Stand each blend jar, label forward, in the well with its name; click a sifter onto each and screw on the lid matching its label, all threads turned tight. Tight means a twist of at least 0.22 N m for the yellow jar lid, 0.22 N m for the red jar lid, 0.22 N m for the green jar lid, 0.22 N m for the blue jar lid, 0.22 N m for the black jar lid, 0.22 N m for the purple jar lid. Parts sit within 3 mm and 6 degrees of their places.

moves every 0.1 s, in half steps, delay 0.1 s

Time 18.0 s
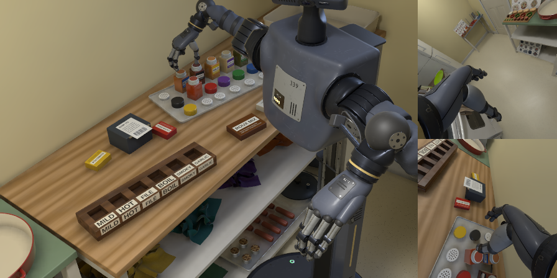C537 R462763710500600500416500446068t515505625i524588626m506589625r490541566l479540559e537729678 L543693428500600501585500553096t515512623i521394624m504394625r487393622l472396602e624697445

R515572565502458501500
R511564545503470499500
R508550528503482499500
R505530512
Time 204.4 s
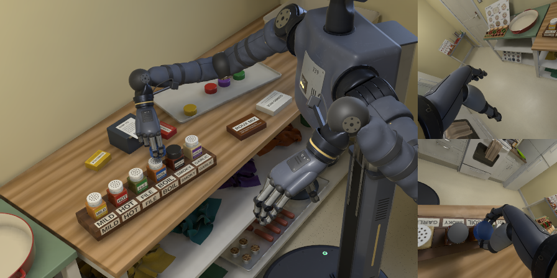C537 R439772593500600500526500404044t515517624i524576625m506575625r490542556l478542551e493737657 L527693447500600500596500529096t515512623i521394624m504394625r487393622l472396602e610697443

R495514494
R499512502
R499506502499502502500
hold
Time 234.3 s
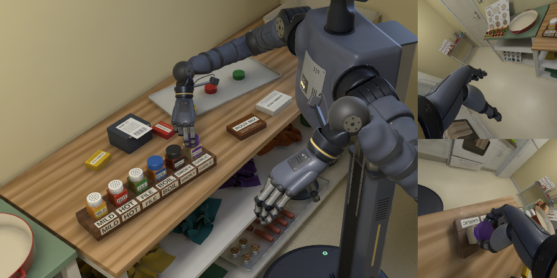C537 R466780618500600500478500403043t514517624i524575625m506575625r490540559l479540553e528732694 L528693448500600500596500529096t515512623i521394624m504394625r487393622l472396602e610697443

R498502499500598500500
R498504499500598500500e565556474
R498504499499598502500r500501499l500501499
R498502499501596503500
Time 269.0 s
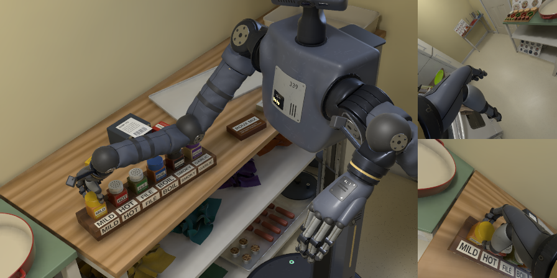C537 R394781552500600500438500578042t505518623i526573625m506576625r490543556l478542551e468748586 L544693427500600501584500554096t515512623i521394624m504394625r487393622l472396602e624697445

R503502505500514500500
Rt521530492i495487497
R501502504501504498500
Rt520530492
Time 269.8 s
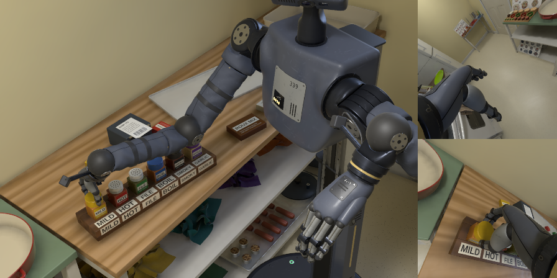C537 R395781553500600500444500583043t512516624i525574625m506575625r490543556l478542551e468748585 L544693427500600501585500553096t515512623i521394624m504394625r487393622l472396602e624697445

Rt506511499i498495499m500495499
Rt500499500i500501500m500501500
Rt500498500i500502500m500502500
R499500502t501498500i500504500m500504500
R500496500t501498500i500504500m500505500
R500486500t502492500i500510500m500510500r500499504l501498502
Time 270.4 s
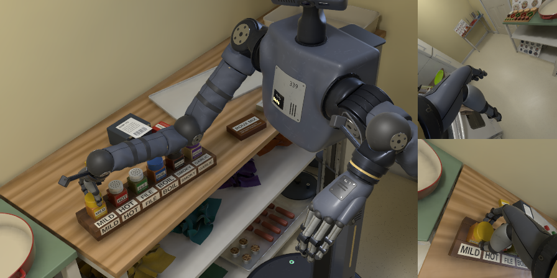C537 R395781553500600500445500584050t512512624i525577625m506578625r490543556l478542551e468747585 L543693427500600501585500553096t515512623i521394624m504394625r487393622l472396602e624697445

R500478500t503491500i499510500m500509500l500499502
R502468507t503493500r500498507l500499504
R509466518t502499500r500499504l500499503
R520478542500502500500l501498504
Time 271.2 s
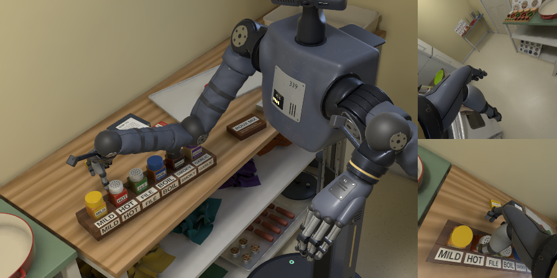C537 R403773570500600500447500585067t515505624i524588625m506587625r490541564l479539558e478757594 L543693428500600501585500553096t515512623i521394624m504394625r487393622l472396602e624697445

R552502608500506500500l500500501e565540539
R550502610502506501500e561534546
R550502610503506499500e555526553
R552500610501506498500
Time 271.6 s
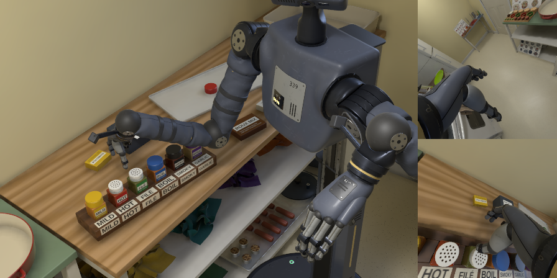C537 R414774594500600500451500587067t515505624i524588625m506587625r490541566l479539560e492765604 L544693427500600501585499553096t515512623i521394624m504394625r487393622l472396602e624697445

R552500610500506500500
R550500610502506501500
R550500608503506499500
R552500608501506498500
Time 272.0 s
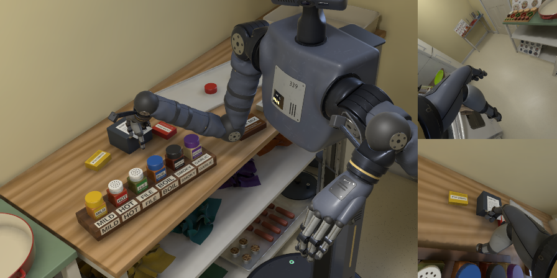C537 R426773618500600500455500589067t515505624i524588625m506587625r490541566l479539560e505768618 L544693428500600501585500553096t515512623i521394624m504394625r487393622l472396602e624697445

R550500610500506500500e559498560
R550500610502506501500e559494558
R552500610502506501500e560492548
R552502608500506500500e558490541
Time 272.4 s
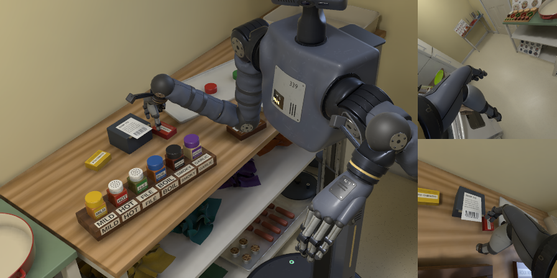C537 R437773643500600500459500591067t515505624i524588625m506587625r490541566l479539560e518767630 L544693428500600501585500553096t515512623i521394624m504394625r487393622l472396602e624697445

R550502608500506500500e557488539
R550500608503506499500e554484536
R552500608503506499500e549482530
R552500610500506500500e546482529
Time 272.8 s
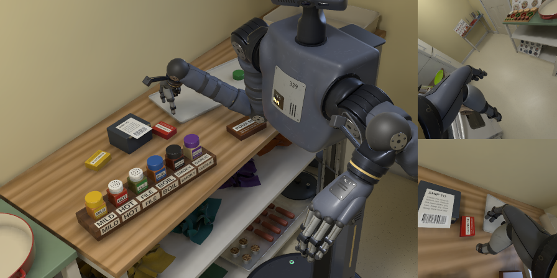C537 R449774666500600500463500593067t515505624i524588625m506587625r490541566l479539560e530764637 L544693427500600501584500553096t515512623i521394624m504394625r487393622l472396602e624697445

R552500610500506500500e541482530
R550500610502506501500e537480528
R550500608502506501500e533478529
R550502608500506500500e528478530
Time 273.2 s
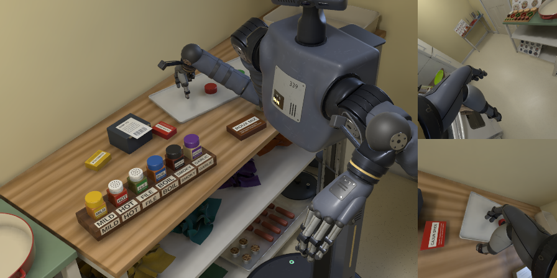C537 R461774691500600500467500594067t515505624i524588625m506587625r490541566l479539560e538759644 L544693427500600501585500553096t515512623i521394624m504394625r487393622l472396602e624697445

R552506610500506500500
R552520610502506501500
R550540608502506501500
R546562600502506501500
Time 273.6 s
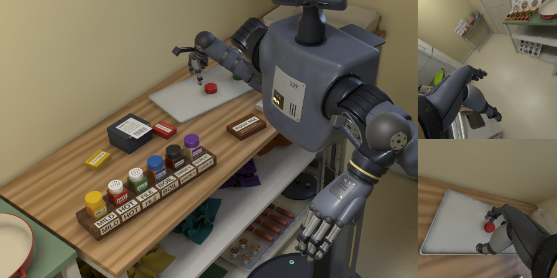C537 R472777715500600499471501596067t515505624i524588625m506587625r490541566l479539560e543755649 L544693428500600501585500553096t515512623i521394624m504394625r487393622l472396602e624697445

R541576590503506499500
R532576566503504499500
R519566539
R507544517
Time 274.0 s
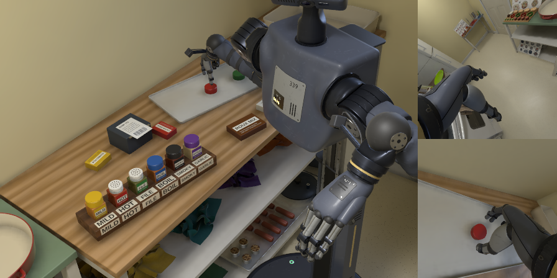C537 R481792732500600500475500597067t515505624i524588625m506588625r490541566l479539560e542754651 L544693428500600501585500553096t515512623i521394624m504394625r487393622l472396602e624697445

R501522503
hold
R500502500500502500500
R500502500
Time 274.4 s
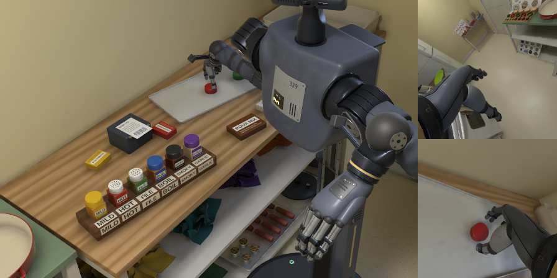C537 R481796733500600500475500597067t515505624i524588625m506588625r490541566l479539560e542754650 L544693427500600501584500553096t515512623i521394624m504394625r487393622l472396602e624697445

hold
hold
hold
hold
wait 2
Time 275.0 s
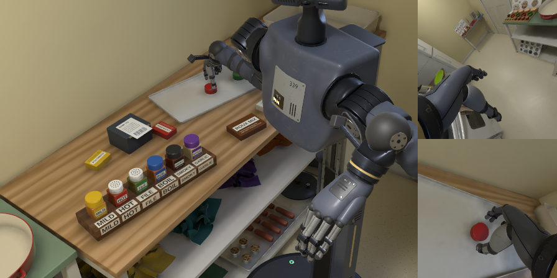C537 R481797733500600500475500597067t515505624i524588625m506588625r490541566l479539560e542754650 L544693428500600500584500553096t515512623i521394624m504394625r487393622l472396602e624697445

R502498501
hold
R500500500
hold
Rt500504500i500495500m500496500
R499506502t500505500m500495500
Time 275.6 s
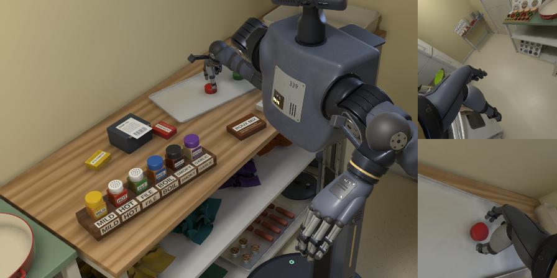C537 R481796733500600500475500597066t515506624i524587625m506587625r490541566l479539560e542754650 L544693427500600500584500553096t515512623i521394624m504394625r487393622l472396602e624697445

R497514501t500505500i500495500m500495500
R497520501t500505500i500495500m500495500
R497522501t500504500i500495500m500495500
R498520499t500504500i500495500m500495500
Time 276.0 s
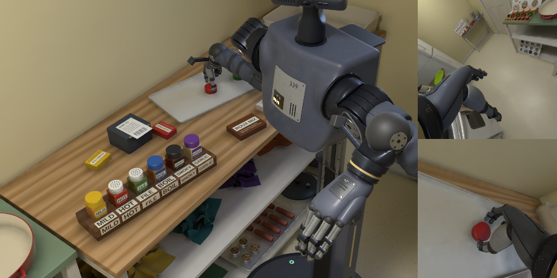C537 R481800734500600500475500597052t515512624i524580625m506580625r490541566l479539560e541755650 L544693427500600500585500553096t515512623i521394624m504394625r487393622l472396602e624697445

R498512499t500504500i500495500m500495500
R500506500t500504500i500495500m500495500
Rt500499500i499500500m500495500
Rt500506499i499498499m500498499
Rt501518497i499493499m500494498r500500498l500501498
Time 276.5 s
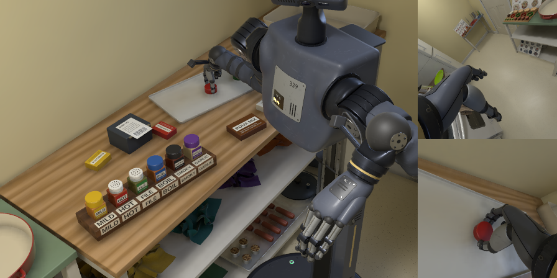C537 R481802734500600500475500597048t515513624i524576625m506575626r490541566l479539560e540755650 L544693427500600501584500553096t515512623i521394624m504394625r487393622l472396602e624697445

Rt502529494i499487498m500490497r500500497l501500497
Rt502529494i499486498m500488497l501501497
Rt502529493i499484497m500486496r500500497l501501497
Rm500485496r500500497
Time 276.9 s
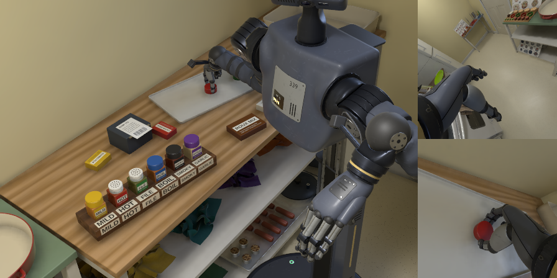C537 R481802734500600500475500597044t515516624i524576625m506575625r490541563l479539557e541755649 L544693427500600501584500553096t515512623i521394624m504394625r487393622l472396602e624697445

R500500500i498484497l500500498
R498494493501496498500r500500497l500500498
R495482484501490498500
R483452461500478500500r500501497l500501498
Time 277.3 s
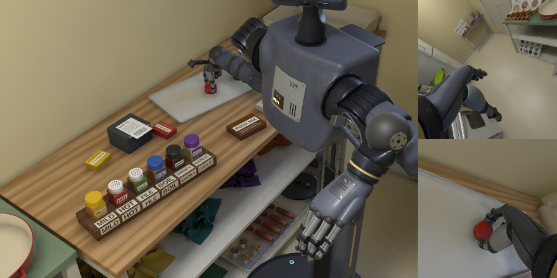C537 R480801733501600500473500596044t515516624i524575625m506575625r490541559l479540554e542755649 L543693428500600500584500553096t515512623i521394624m504394625r487393622l472396602e624697445

R472424435499466502500
R465406412500454500500e551476505
R459400395498446499500r499501498l500501499
R455412390498442499500
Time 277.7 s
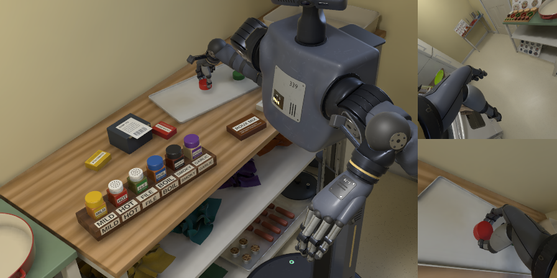C537 R474784717500600501447499585044t515516624i524575625m506575625r490541557l479541552e551751650 L544693427500600500584500553096t515512623i521394624m504394625r487393622l472396602e624697445

R455434390498442499500
R455464390497442501500
R453486389497440501500
R453496389498440499500
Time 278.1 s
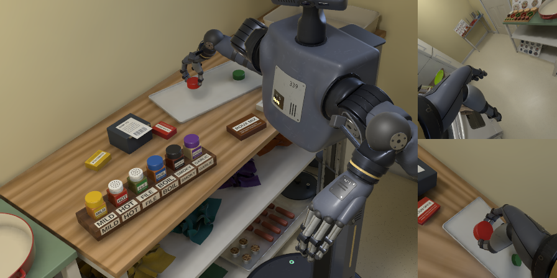C537 R464772693500600501416500555044t515516624i524575625m506575625r490542556l478542551e556747652 L544693428500600500584500553096t515512623i521394624m504394625r487393622l472396602e624697445

R453498389498442499500
R455500390497442501500
R455500390497440501500
R455500390499440502500
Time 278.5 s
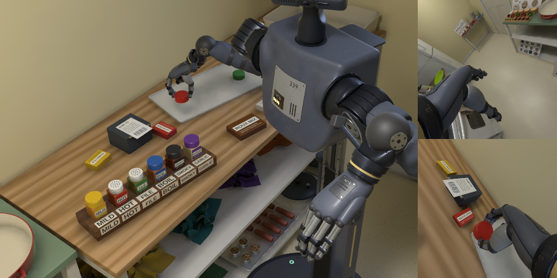C537 R454772669500600501401500513044t515516624i524575625m506575625r490542556l478542551e552746656 L544693427500600500584500553096t515512623i521394624m504394625r487393622l472396602e624697445

R452498391499442502500
R452498391498442499500
R455500390498442499500
R455500390497442501500
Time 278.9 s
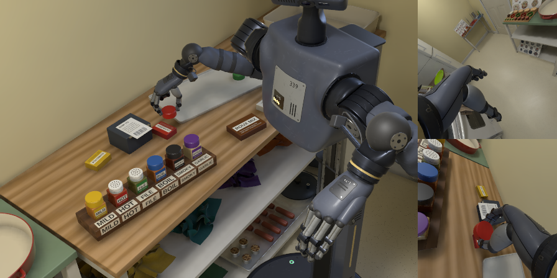C537 R444772645500600501405501469044t515516624i524575625m506575625r490542556l478542551e539745664 L544693427500600500584500553096t515512623i521394624m504394625r487393622l472396602e624697445

R454500392499442502500
R454498392500444500500
R453498389498444499500e384496508
R452500391498442499500e380494496
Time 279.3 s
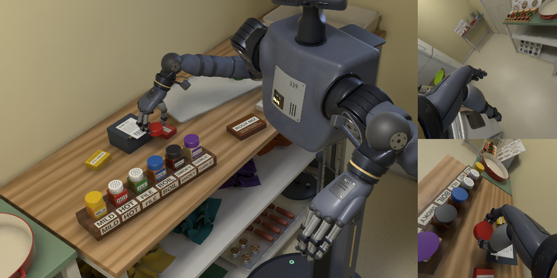C537 R434772621500600501427501432044t515516624i524575625m506575625r490542556l478542551e516744668 L544693428500600500584500553096t515512623i521394624m504394625r487393622l472396602e624697445

R452500391497442501500
R453498389497442501500
R455498390500442500500
R454498392500444500500e380496434
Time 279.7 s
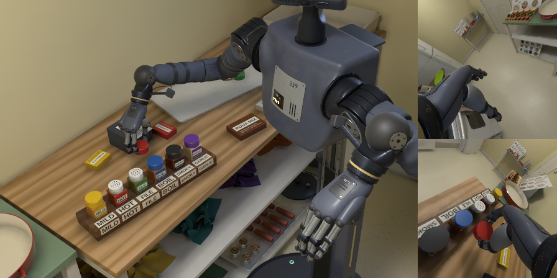C537 R423772596500600500464501407044t515516624i524575625m506575625r490542556l478542551e488740663 L544693428500600500584500553096t515512623i521394624m504394625r487393622l472396602e624697445

R452498393497444501500e392506410
R455498396497446501500e404506397
R461498404497450501500
R472498428497464501500
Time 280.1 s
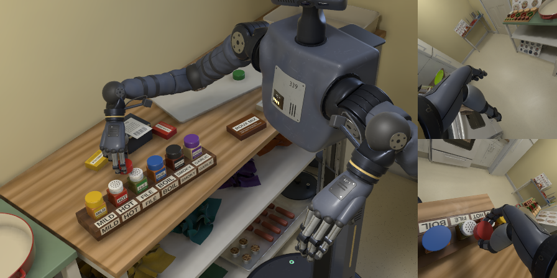C537 R413772574500600501505501400044t515516624i524575625m506575625r490542556l478542551e467741643 L543693427500600500584500553096t515512623i521394624m504394625r487393622l472396602e624697445

R481500454499478502500
R492508479500488500500
R497512495
R499510502
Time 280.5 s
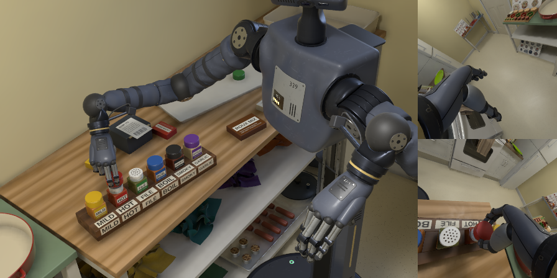C537 R410773565500600500521500402044t515516624i524575625m506575625r490542556l478542551e462740635 L544693427500600500585500553096t515512623i521394624m504394625r487393622l472396602e624697445

hold
R500500500t503529493r500501500l500500499
hold
hold
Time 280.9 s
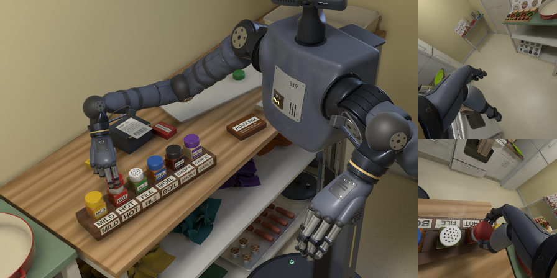C537 R410774565500600500520500402044t516516624i524575625m506575625r490542556l478542551e462741635 L544693427500600501584500553096t515512623i521394624m504394625r487393622l472396602e624697445

R499506502
R497514503
R497524501
R500528500500504500500
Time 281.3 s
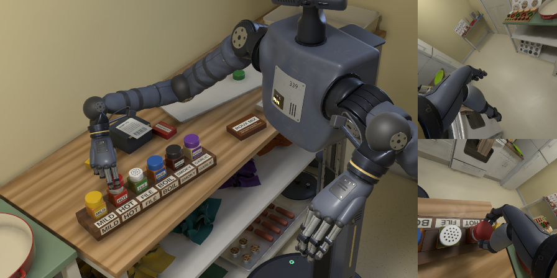C537 R409776565500600500520500402044t516516624i524575625m506575625r490543556l478542551e463741635 L544693428500600500584500553096t515512623i521394624m504394625r487393622l472396602e624697445

R500520500500524500500
R500508500500548500500
R499504502500576500500
R499504502500600500500e558534529
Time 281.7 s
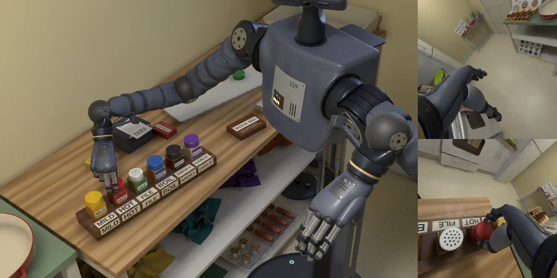C537 R409779565500600500495500400044t516516624i524575625m506574625r490543556l478542551e469745639 L544693428500600500585500553096t515512623i521394624m504394625r487393622l472396602e624697445

R499504502500610500500
R500504500500612500500e558552480
R500504500502612501500
R499504502502614501500
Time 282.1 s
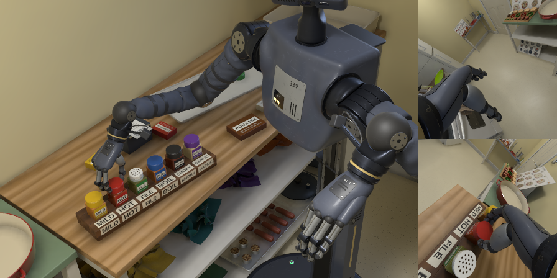C537 R409780566501600500424500435044t516516624i524575625m506574625r490543556l478542550e481755635 L544693428500600500585500553096t515512623i521394624m504394625r487393622l472396602e624697445

R499504502500614500500
R499504502500612500500
R499504502502612501500
R499504502502614501500
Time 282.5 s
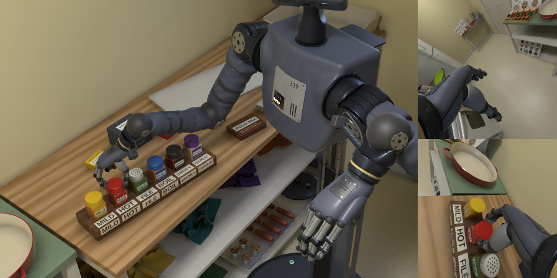C537 R409780566500600499401500514044t516516624i524575625m506574625r490543556l478542550e486763614 L544693427500600500584500554096t515512623i521394624m504394625r487393622l472396602e624697445

R500504500503614499500
R500504500503610499500
R500504500503594499500
R499504502502572501500e496474413
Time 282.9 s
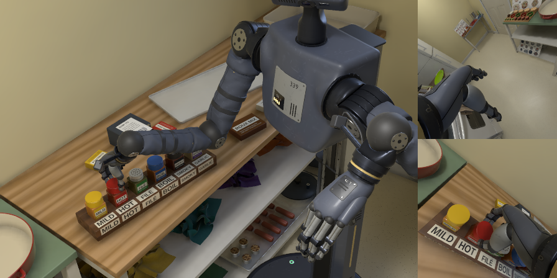C537 R410780566500600499442500582044t515516624i524575625m506574625r490543556l478542550e484759590 L544693427500600500584500553096t515512623i521394624m504394625r487393622l472396602e624697445

R499504502500542500500
R502504501
hold
hold
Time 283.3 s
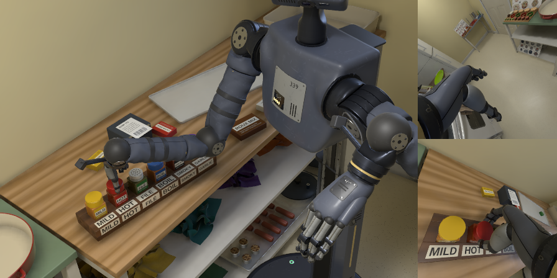C537 R410780566499600499465500594044t515516624i524575625m506574625r490543556l478542550e484757583 L544693427500600500584500553096t515512623i521394624m504394625r487393622l472396602e624697445

R499502502t502523496i499488498m500490498
R499500502t500508499i500496499m500497499
Rt500499500i500501500m500501500e502498492
R499498502501496498500t500498500i500502500m500502500
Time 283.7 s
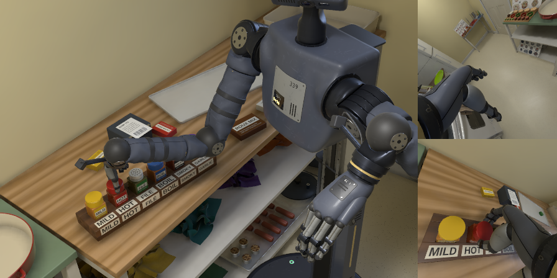C537 R410780566500600500465500594046t515514624i524575625m506575625r490543556l478542550e484757582 L544693427500600501584500553096t515512623i521394624m504394625r487393622l472396602e624697445

R500498500500476500500t500498500i500504500m500503500e503510524
R499498502500452500500t500497500i500504500m500504500
R499500502500424500500t500496500i500506500m500507500r500498503l501499504e511526581
R500500500500402500500t500498500m500505500r500497504l500499503
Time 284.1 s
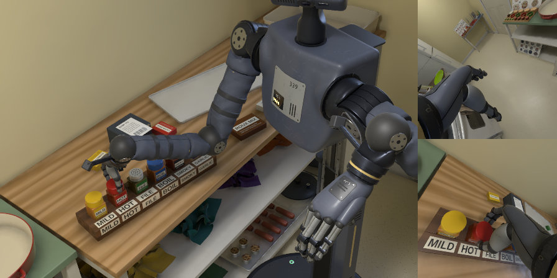C537 R409779566500600500435500576054t516511624i524580625m506580625r490542557l478541551e486761593 L544693427500600501585499553096t515512623i521394624m504394625r487393622l472396602e624697445

R500500500500392500500r500499505l501498506e506516621
R500498500498388499500r500500503l500499502
R500500500498388499500t499501500i499500500r500500502l500500502e493490624
R498500499497388501500r500500502l500500502
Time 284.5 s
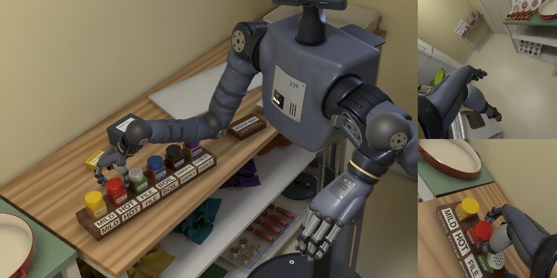C537 R410780566501600501400501503058t515510624i524583625m506583625r490541562l478540556e486762618 L544693428500600501585500553096t515512623i521394624m504394625r487393622l472396602e624697445

R498498499498388499500r500500502
R501498498498390499500r500500502
R500498500498390499500r500500502l501500502
R498498499498390499500r500500502e446446546
